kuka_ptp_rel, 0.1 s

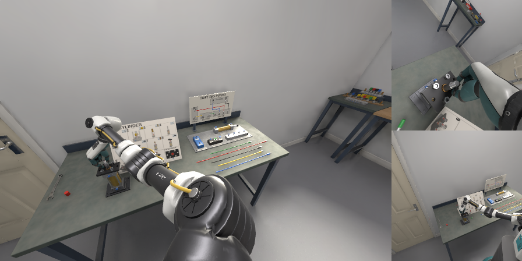R joints 57 27 49 51 -97 -68, 589 -394 1035, -1 0 -100, 54 84 0, 0, tips 11 35 125, 19 54 125, 7 45 70, -10 41 63, -22 41 56. Torso joints 444. Base. Head -74 35. Camera 15 -90 1564, 22 -79 -57, -96 -27 0

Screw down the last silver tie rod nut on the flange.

PTP_REL {A1 -0.03, A2 0.01, A3 0.06, A4 0.02, A5 -0.01, A6 0.03}
GRIP(0.0)
SET_thumb({thumb_x -2.4, thumb_y -7.3, thumb_z 1.9})
SET_index({index_x -0.6, index_y 7.2, index_z 2.2})
